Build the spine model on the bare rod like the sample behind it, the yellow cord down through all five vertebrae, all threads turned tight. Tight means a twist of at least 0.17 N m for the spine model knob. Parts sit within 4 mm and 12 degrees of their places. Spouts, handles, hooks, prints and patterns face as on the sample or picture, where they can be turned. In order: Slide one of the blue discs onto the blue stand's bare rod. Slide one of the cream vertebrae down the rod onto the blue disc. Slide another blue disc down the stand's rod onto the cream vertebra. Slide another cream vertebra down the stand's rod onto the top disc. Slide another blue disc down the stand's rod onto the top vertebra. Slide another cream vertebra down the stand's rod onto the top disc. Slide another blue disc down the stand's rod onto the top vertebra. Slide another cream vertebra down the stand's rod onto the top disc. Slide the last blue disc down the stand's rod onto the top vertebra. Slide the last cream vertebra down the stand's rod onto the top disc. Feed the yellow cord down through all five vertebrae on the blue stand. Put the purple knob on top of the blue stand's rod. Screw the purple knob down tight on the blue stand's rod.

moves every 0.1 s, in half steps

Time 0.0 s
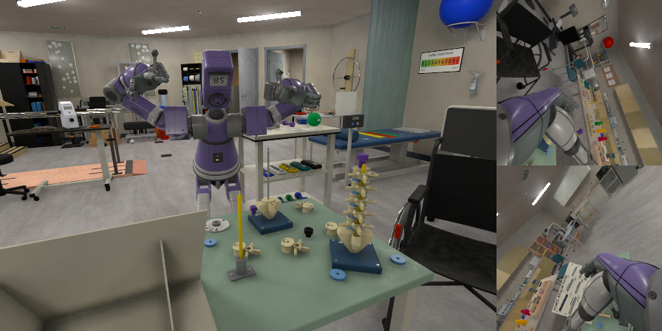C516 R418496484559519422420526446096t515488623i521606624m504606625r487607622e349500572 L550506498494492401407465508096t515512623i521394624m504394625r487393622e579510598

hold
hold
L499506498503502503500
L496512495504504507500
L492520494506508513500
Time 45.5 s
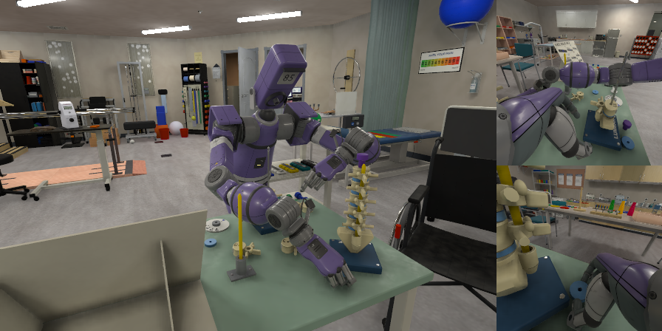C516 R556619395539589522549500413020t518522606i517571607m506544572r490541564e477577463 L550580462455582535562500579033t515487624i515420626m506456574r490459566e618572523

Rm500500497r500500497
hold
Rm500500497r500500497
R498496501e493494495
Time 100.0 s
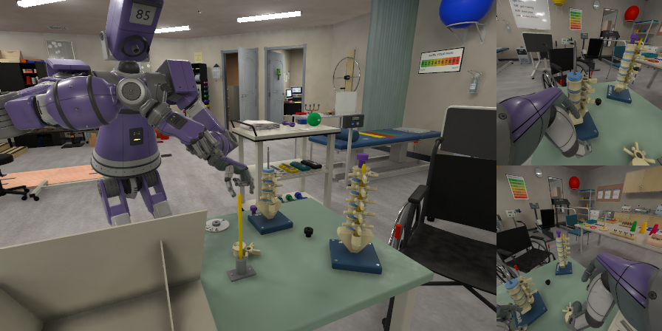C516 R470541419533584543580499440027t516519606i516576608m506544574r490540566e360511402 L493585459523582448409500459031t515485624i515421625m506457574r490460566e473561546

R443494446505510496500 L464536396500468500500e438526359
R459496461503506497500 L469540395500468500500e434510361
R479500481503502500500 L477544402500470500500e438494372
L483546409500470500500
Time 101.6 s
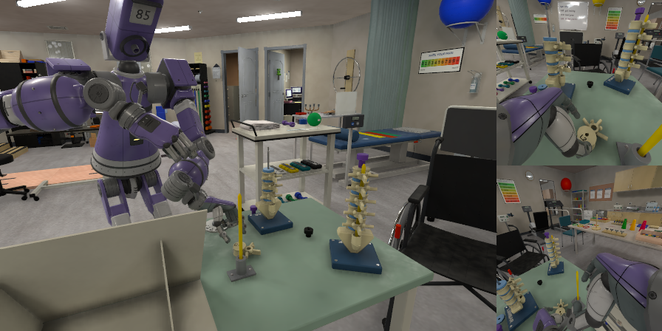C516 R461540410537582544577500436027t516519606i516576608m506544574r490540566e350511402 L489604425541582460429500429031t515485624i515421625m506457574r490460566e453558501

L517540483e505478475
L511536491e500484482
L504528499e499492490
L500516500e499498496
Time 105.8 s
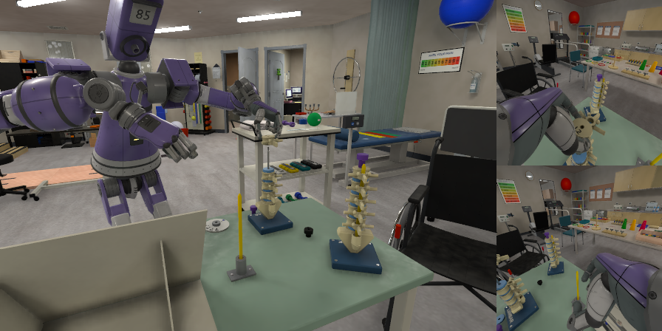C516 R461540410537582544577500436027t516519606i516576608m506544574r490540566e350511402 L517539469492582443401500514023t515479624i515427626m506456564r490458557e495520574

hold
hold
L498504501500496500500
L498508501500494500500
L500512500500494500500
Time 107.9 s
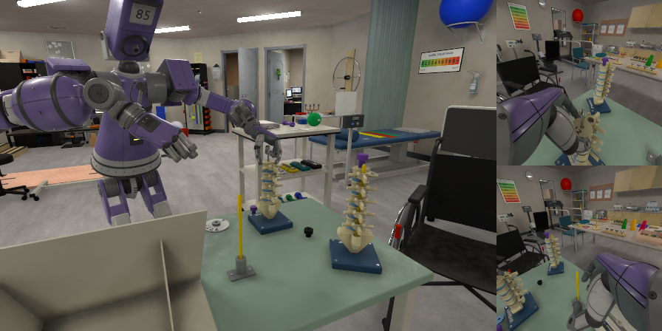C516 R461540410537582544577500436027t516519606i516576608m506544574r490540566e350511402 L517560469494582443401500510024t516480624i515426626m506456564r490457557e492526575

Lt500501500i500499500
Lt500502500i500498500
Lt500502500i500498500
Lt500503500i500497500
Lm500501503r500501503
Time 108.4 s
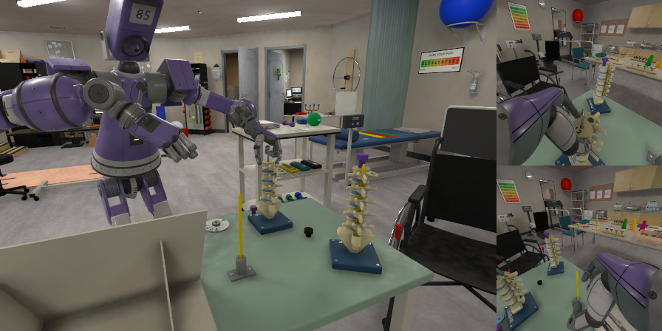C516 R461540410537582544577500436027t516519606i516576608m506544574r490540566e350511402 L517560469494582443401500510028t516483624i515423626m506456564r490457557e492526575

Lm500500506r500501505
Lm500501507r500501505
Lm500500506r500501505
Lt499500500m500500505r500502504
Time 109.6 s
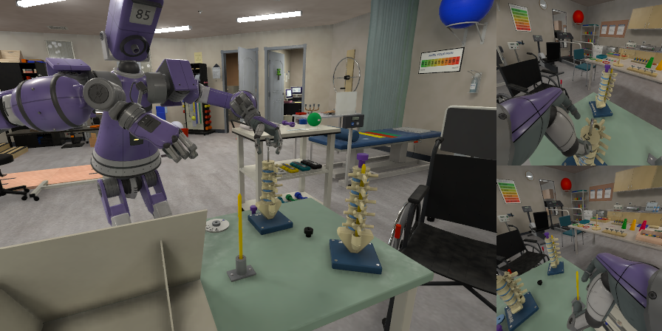C516 R461540410537582544577500436027t516519606i516576608m506544574r490540566e350511402 L517551476494582443400500510030t515484624i515422626m506456574r490460566e492518580

L504472539
L501486520
L501494507
hold
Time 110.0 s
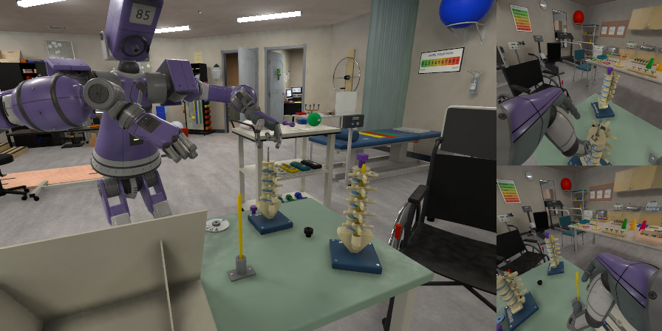C516 R461540410537582544577500436027t516519606i516576608m506544574r490540566e350511402 L518548480494582443401500510030t515484624i515422626m506456574r490460566e491510586

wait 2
Lt500503500i500496500
Lt500512501i500487501
Lt500521500i500478499
Lt500523499i500478498
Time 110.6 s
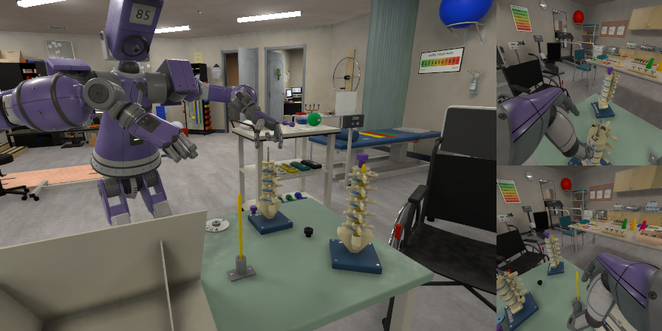C516 R461540410537582544577500436027t516519606i516576608m506544574r490540566e350511402 L518548480494582443401500510048t515495625i515409626m506456574r490460566e491510586

Lt500517497i500486497
Lt500509498
hold
hold
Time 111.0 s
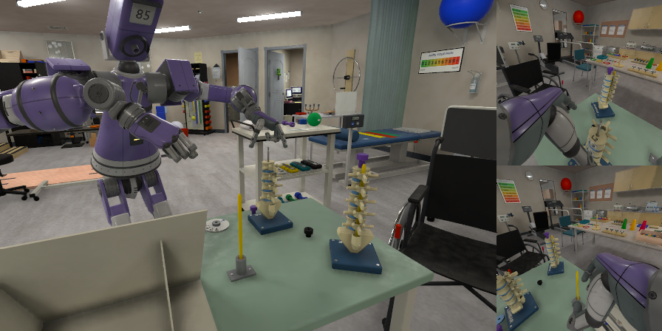C516 R461540410537582544577500436027t516519606i516576608m506544574r490540566e350511402 L518548480494582443401500510072t515513623i515395623m506456574r490460566e491510586

hold
hold
L500484503t500492502i500510502
L500474506t500486502i500515502
L500490513502500499500t500485500i500516496
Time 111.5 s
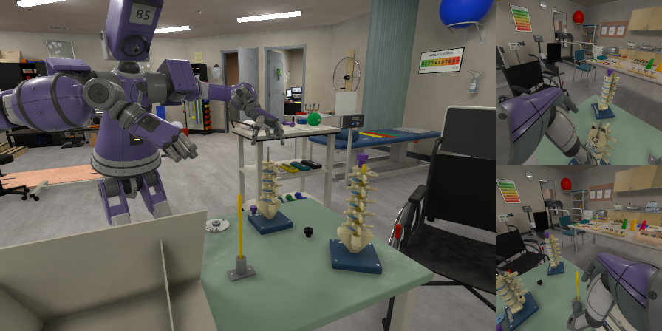C516 R461540410537582544577500436027t516519606i516576608m506544574r490540566e350511402 L518545481494582443401500510055t515502625i515407625m506456574r490460566e491508586

L501520523502502499500t500489496i500512490
L500556531503504500500t500491491i501511483
L503582537t501488483i501509487
L503600537503502500500t501490486i501504493
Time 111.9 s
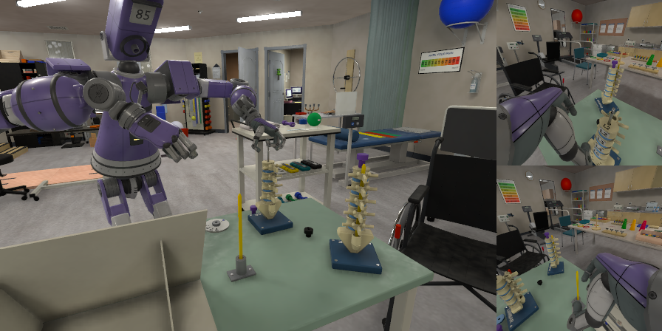C516 R461540410537582544577500436027t516519606i516576608m506544574r490540566e350511402 L518558487493583444401500512032t516487612i516423608m506456574r490460566e489502590

L501606536503504500500t500496492i500502499
L500610534503504500500t499500499i500501499
L500608531502504499500t500497500i501504499m500500499r500500499
L499612527502504499500t500499500i500501500m499500500r500500501
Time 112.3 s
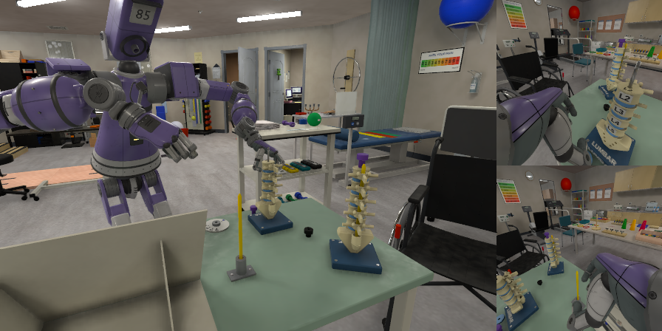C516 R461540410537582544577500436027t516519606i516576608m506544574r490540566e350511402 L518581494492584446401500515027t516483608i516425607m506456574r490460565e488506590

L500608518502504499500t500497499i500502500m500500499r500500499
L498608510504502499500t500500499i499498501m500500501r500500501e491574487
L496602498504502499500i500498500
L497578487
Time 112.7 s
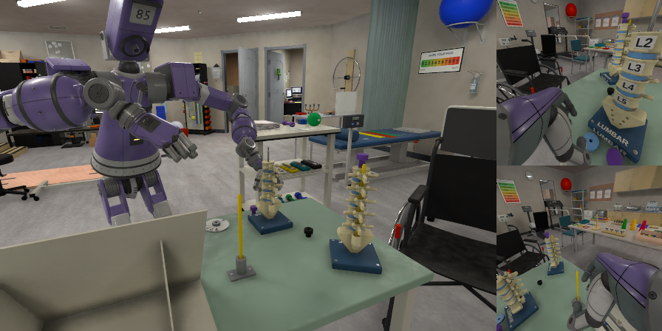C516 R461540410537582544577500436027t516519606i516576608m506544574r490540566e350511402 L518603495491585448402500518027t516482607i516424608m506456574r490460566e486521588

L495556485
L498526491500500500500
L499510496
hold
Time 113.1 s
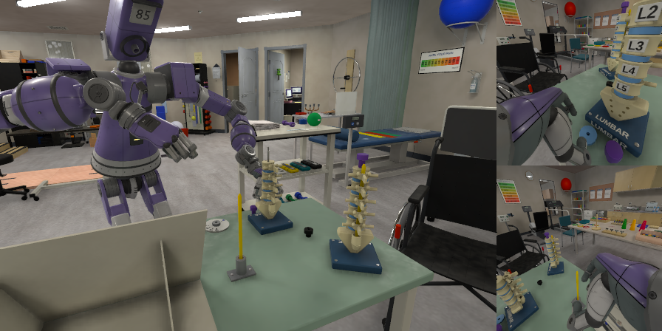C516 R461540410537582544577500436027t516519606i516576608m506544574r490540566e350511402 L517608494491585448402500518028t516483607i516423607m506456574r490460566e485528586

hold
L500500500
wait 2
L497512487
L495526473500502500500
L495538470
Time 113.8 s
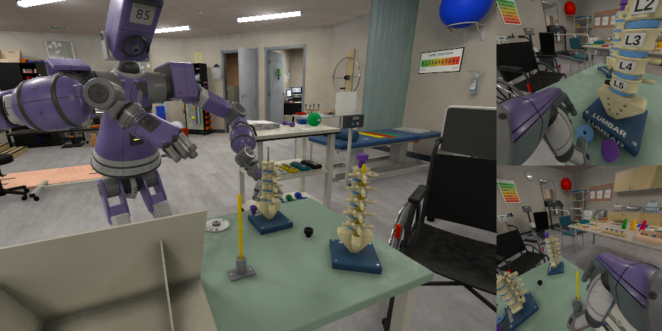C516 R461540410537582544577500436027t516519606i516576608m506544574r490540566e350511402 L517610491490585448402500518028t516483607i516423607m506456574r490460566e484532584

L496540474
L497538487
L499530496
L500518500
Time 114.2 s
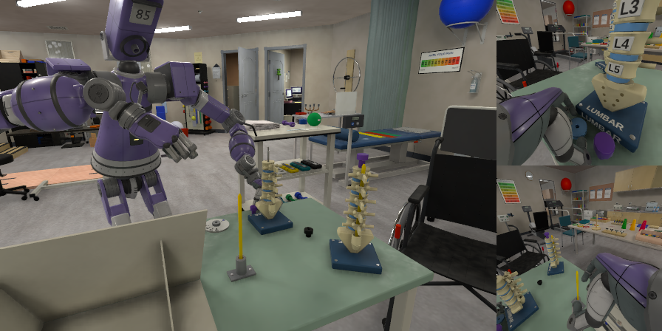C516 R461540410537582544577500436027t516519606i516576608m506544574r490540566e350511402 L516618488490585448402500519028t516483607i516423607m506456574r490460566e482539580

hold
L498502501
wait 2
Lt500499500i500502500
Lt501492500i501507500
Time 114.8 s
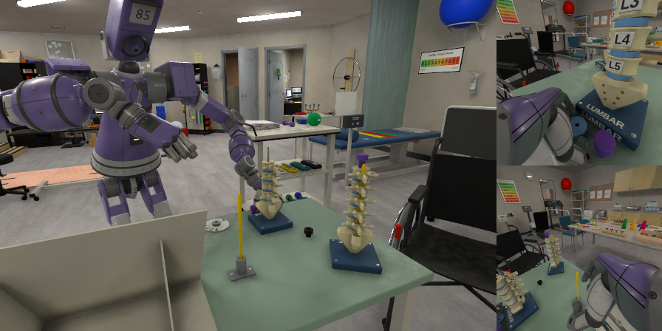C516 R461540410537582544577500436027t516519606i516576608m506544574r490540566e350511402 L516619488490585448402500519026t516482607i516424607m506456574r490460566e482540580

Lt501488500i501512500
Lt501494500i500501500
Lt500500499i500501499m500500499r500500498
Lt500499498i501503498m500500497r500500497
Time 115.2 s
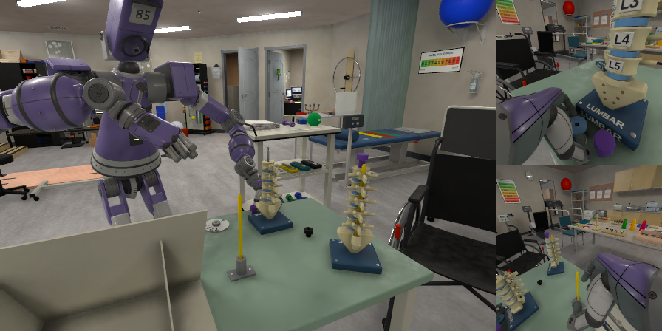C516 R461540410537582544577500436027t516519606i516576608m506544574r490540566e350511402 L516619488490585448402500519021t517478607i517427608m506456573r490460565e482540580

Li500503499
Lm500500497r500500497
Lm500500497r500500497
Lt500498500m500500497
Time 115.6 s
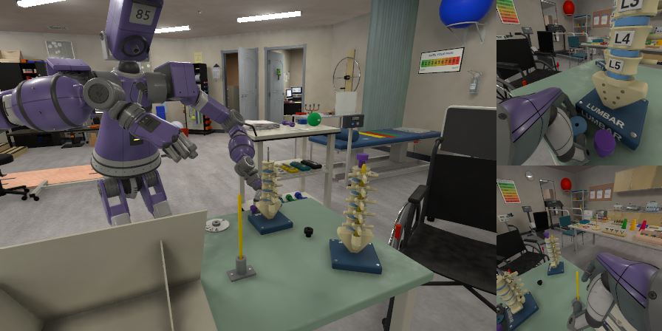C516 R461540410537582544577500436027t516519606i516576608m506544574r490540566e350511402 L516619488490585448402500519021t517478606i517428607m506456569r490459561e481540580

Lr500499498
hold
L500486503
L498466507
L497438508500504500500e522448520
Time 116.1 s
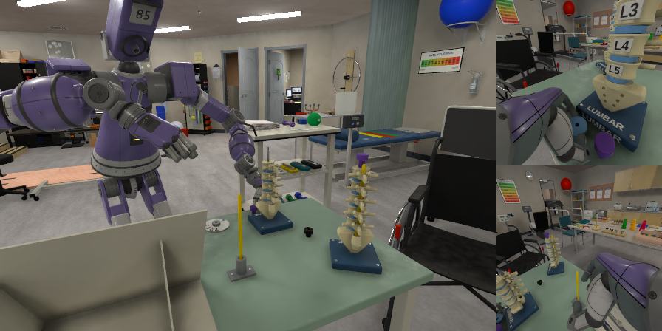C516 R461540410537582544577500436027t516519606i516576608m506544574r490540566e350511402 L516616488490585448402500518021t517478606i517428607m506456568r490458560e482537581

L495416504500508500500e528428521
L499402496500512500500
L501392489500514500500i501503499
L500394484500516500500t500497500i501504499m500500499
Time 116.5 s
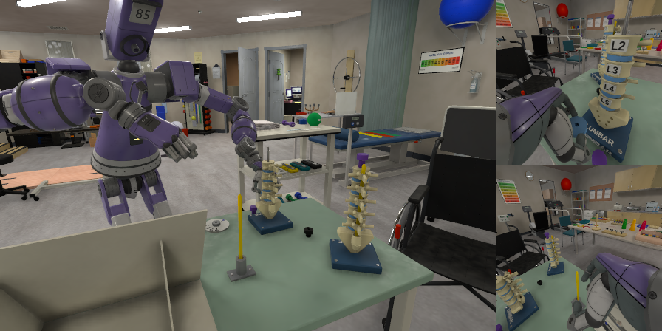C516 R461540410537582544577500436027t516519606i516576608m506544574r490540566e350511402 L515596488487585449403500526021t517478606i517428607m506456568r490458560e488522585

L500392482500516500500t500498500i501503499
L502394480500514500500t499497499i500503499
L503394479500514500500t500497499
L503394476498514501500r500500499
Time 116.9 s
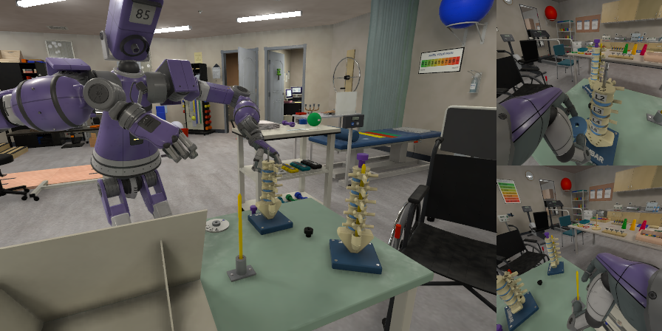C516 R461540410537582544577500436027t516519606i516576608m506544574r490540566e350511402 L515574484482585451407501536021t516478606i517428607m506456567r490458560e490509587

L502396475498514501500i501504499m500500499
L501396470500514500500i500503499
L501402465501514502500t500497499
L501418457501514502500
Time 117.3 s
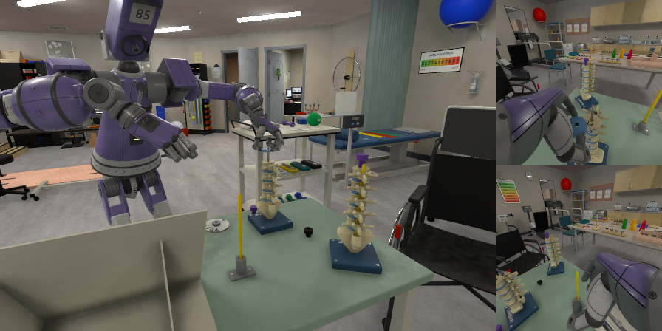C516 R461540410537582544577500436027t516519606i516576608m506544574r490540566e350511402 L516552478477585453410501545021t516478606i517428607m506456566r490459559e491506586

L503438451500512500500t500498500
L502474453500508500500i500502499
L502500459498506501500
L499510474m500500501r500500501
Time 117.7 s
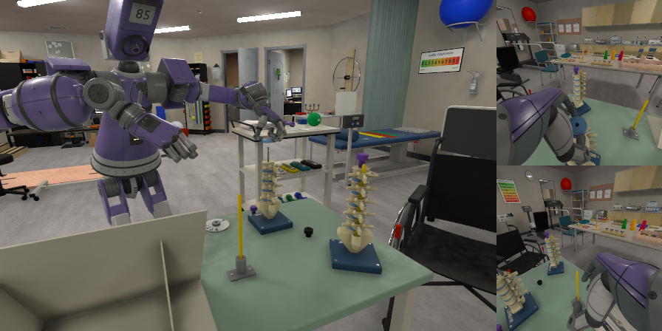C516 R461540410537582544577500436027t516519606i516576608m506544574r490540566e350511402 L516545469473585455414500551021t516478607i517428607m506456566r490459559e495513578

L500506487
L500502497
hold
hold
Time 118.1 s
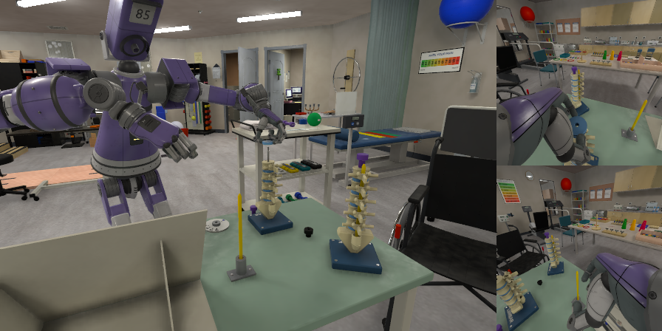C516 R461540410537582544577500436027t516519606i516576608m506544574r490540566e350511402 L516546467473585454414500551021t516478607i517428607m506456567r490458560e495514576

hold
L501508502
L501516502
L501520502
L500520500
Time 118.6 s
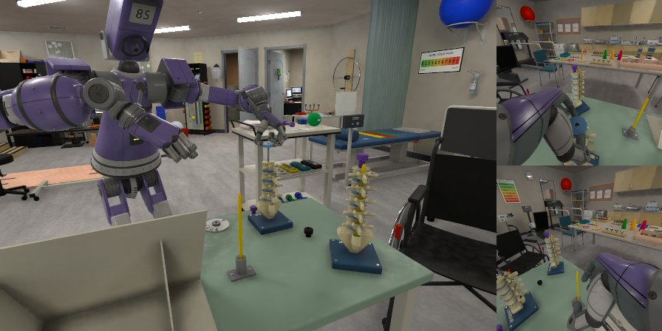C516 R461540410537582544577500436027t516519606i516576608m506544574r490540566e350511402 L516548467473585454414500551021t516478607i517428607m506456567r490458560e495515576

L500528500
L500538500
L500544500
L500544500e500506500
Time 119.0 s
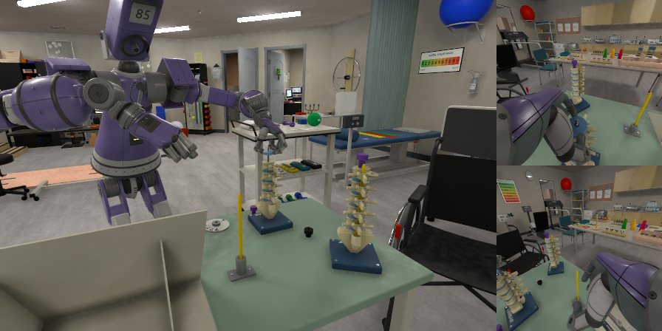C516 R461540410537582544577500436027t516519606i516576608m506544574r490540566e350511402 L516556467473585454414500551021t516478607i517428607m506456567r490458560e494517577

L500534500
L500522500
L500512500
hold
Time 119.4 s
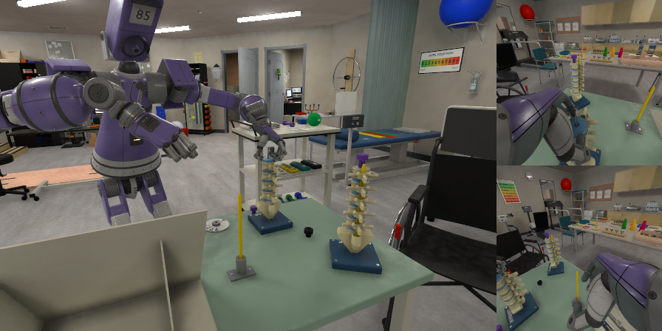C516 R461540410537582544577500436027t516519606i516576608m506544574r490540566e350511402 L516561467473585454414500551021t516478606i517428607m506456567r490458560e494518577

hold
Lt500499500i500502500
Li500501500
Lt500501500i500499500
Lt500502500i500499500
Lt500502500i500498500
Lt499503500i500497500
hold
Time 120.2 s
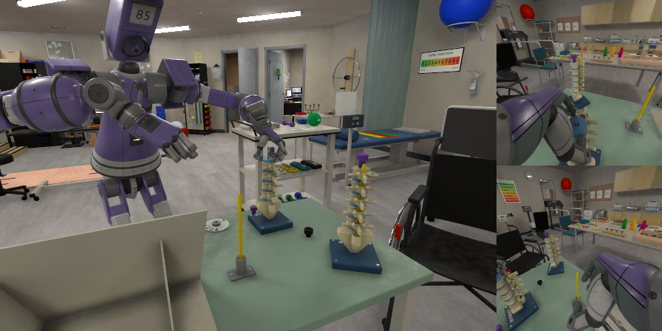C516 R461540410537582544577500436027t516519606i516576608m506544574r490540566e350511402 L516561467473585454414500551025t516481606i517425607m506456567r490458560e494518576

Lt500502500m500500503r500501503
Lm500500505r500501504
Lm500500505r500501505
Lm500500504
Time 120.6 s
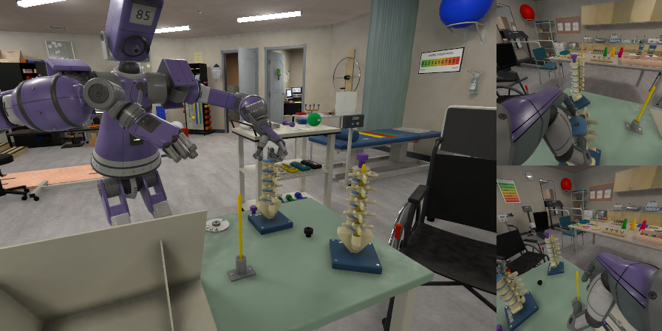C516 R461540410537582544577500436027t516519606i516576608m506544574r490540566e350511402 L516561467473585454414500551027t516483607i517424607m506457571r490460564e494518576

hold
Lm500500502
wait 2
Rt500498504i499503505
Rt501492512i498511514 Lm500499502
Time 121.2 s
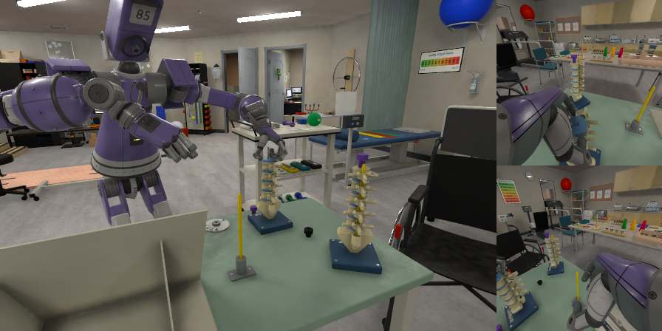C516 R461540410537582544577500436027t516518607i516577609m506544574r490540566e350511402 L516561467473585454414500551027t516483607i517424607m506457573r490460565e494518577

Rt501482517i499522516
Rt497474512i500523509
Rt500479505i501513503
Rt499488500i501507500
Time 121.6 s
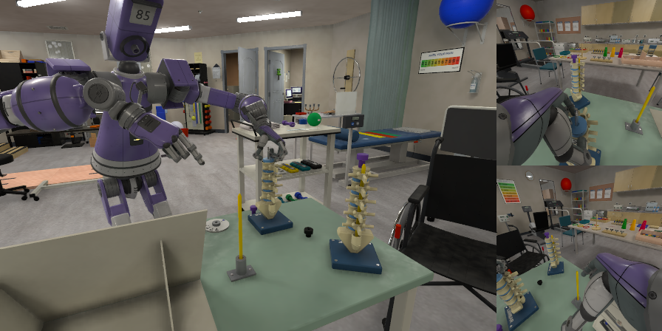C516 R461540410537582544577500436066t515492624i515603624m506544574r490540566e350511402 L516561467473585454414500551027t516483607i517424607m506456574r490460565e494518577

Rt500495499
hold
hold
Lm499500501
Re501516504
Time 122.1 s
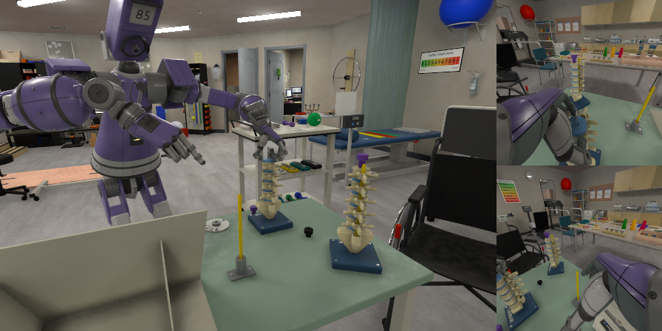C516 R461540410537582544577500436071t515488623i515603624m506544574r490540566e350511402 L516561467473585454414500551027t516483607i517424607m506456574r490460565e494518577

Re505538509
Re508552512
Re512558514
Re514558517
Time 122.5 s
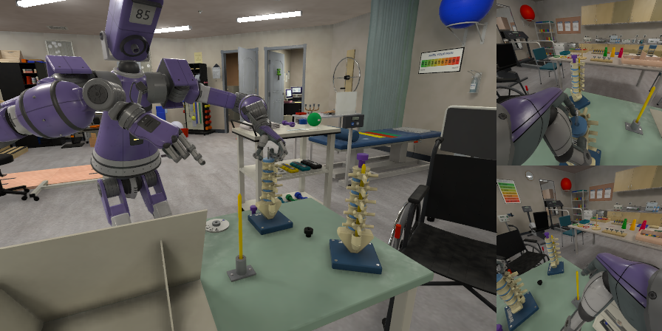C516 R461540410537582544577500436071t515488623i515603624m506544574r490540566e351520404 L516561467473585454414500551027t516483607i517424607m505456574r490460565e494518576

Re520558520 L500502500m501500500
Re522558523
Re525558526
Re527556529
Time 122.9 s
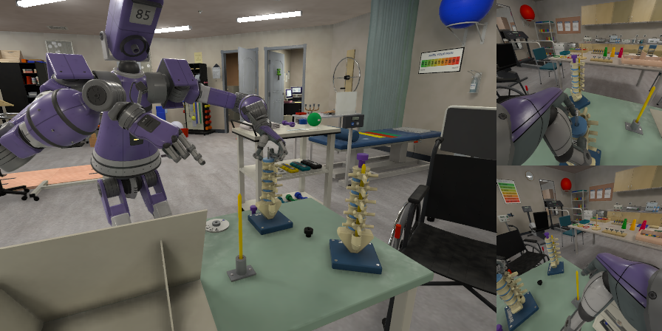C516 R461540410537582544577500436071t515488623i515603624m506544574r490540566e356532409 L516561467473585454414500551027t516483607i517424607m506456573r490460565e494518576

R501498502t500503501i500497501e530552529 L501500502
R497486503500504500500t500508502i500492501e521528516 L504486505
R491474505500506500500t500511501i500488500 L508472512
R472484511500508500500t500512501i500489500 L513468528497494500500
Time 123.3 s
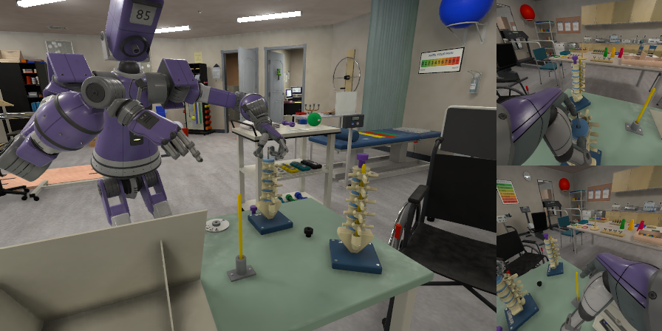C516 R461537410538582543575500434059t515495625i515594626m506544574r490540566e360539413 L517558468473585454414500551027t516483607i517424607m506456574r490460565e494516578

R452510515500510500500t500510500i500490500 L516480544497488500500
R431538511500514500500t500510500i500488500 L508502556496480501500
R416554506500518500500t500510500i500489500 L497518558494476502500
R409562501500520500500t500510500i500496500 L486524549495480504500r500500501
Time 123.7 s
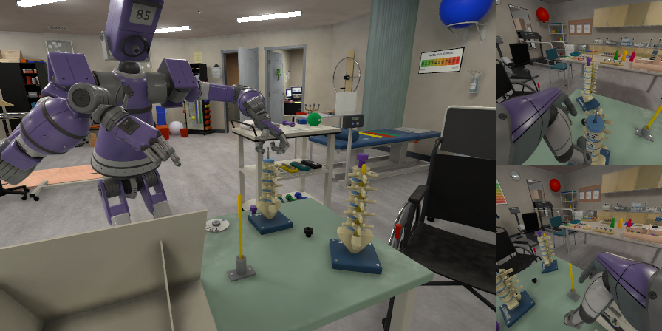C516 R448543412542582539568500427039t515508625i515580626m506544574r490540566e345542415 L519558479479583449408501539027t516483607i517424607m506456574r490460565e491507587

R407564495500520500500t499500500i500498500 L489520536497484503500
R407564490500518500500t500504499i500493499m500500499r500500499 L494512521
R407562487501518502500t500501500i500499500m500500501r500500501 L498506507
R405562484501520502500t500504500m500500501
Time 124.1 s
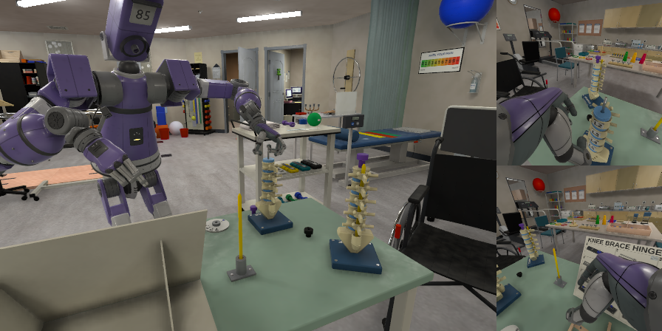C516 R428556410547582532557499418031t515513624i515575625m506544574r490540565e320542424 L517560484482582446405500533027t516483607i517424607m506456574r490460566e489502590

R406562483501520502500r500500501
R407562480500520500500t500502500
R407562477500520500500
R405562475501520502500m500500499e431480570
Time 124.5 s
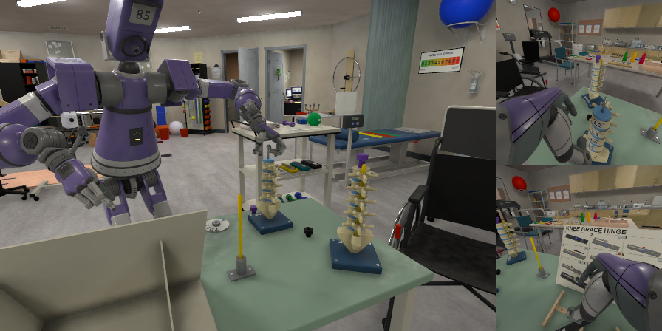C516 R409568406552581525545499411031t515515625i515578626m506544575r490540566e300533435 L517560484482582446406500533027t516483607i517424607m506456574r490460566e489502590

R404562474501520502500
R406562473501520502500
R407562471501520502500
R412562470500520500500
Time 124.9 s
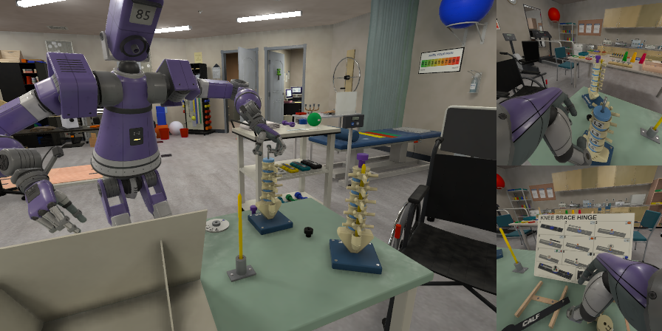C516 R390580400555581518532500405031t515515625i515578626m506544574r490540566e290532450 L517560484482582446406500533027t516483607i517424607m506456574r490460566e489502590

R413564469498520501500
R424568470500520503500
R436572471501520502500
R463562481500516500500
